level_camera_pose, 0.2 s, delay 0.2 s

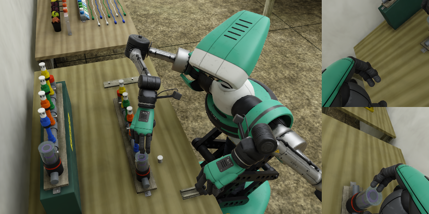R -51 832 732, -1 100 -4, -20 -5 -98, 45, tips 15 16 124, 24 77 125, 6 76 125, -9 40 66, -21 39 59. L 145 757 505, 0 100 0, 97 0 23, 35, tips 15 -22 124, 24 -72 125, 6 -72 125, -10 -40 66, -22 -39 59. Base. Camera 1001, 0 67 75, 100 1 0
R487708433499600496480495402045t500500500i500500500m500500500r500500500l500500500 L536689376500600500597500523035t500500500i500500500m500500500r500500500l500500500 B500500500

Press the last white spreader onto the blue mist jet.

R495724443500600497492497400038t500504500i500496500m500497500l500500499 L536689376500600500597500523036t500501500i500499500m500501500r500500499
